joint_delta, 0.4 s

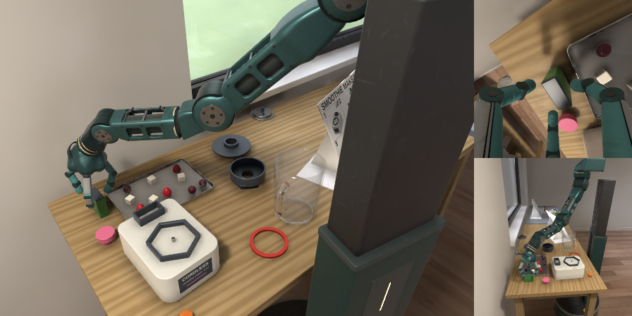R joints -57 39 45 -10 -38 -161, 411 495 73, 4 13 -99, -71 -69 -11, 62, tips 0 -39 153, 34 20 153, -34 20 153. Torso joints 825. Base. Camera -451 487 742, 72 -36 -59, -46 -89 -2

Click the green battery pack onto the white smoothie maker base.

R499516428484556520475t500514500i488493500m512493500 B500500500
